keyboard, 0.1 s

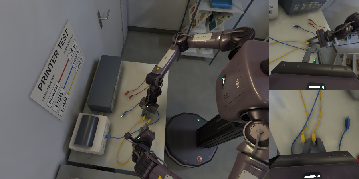R 65 1006 344, -21 91 -36, -87 -1 50, 22. L 49 856 226, 10 64 76, 67 -61 43, 24. Base. Camera 1027, 0 88 47, 100 0 0

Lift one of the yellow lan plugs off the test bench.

R> x22
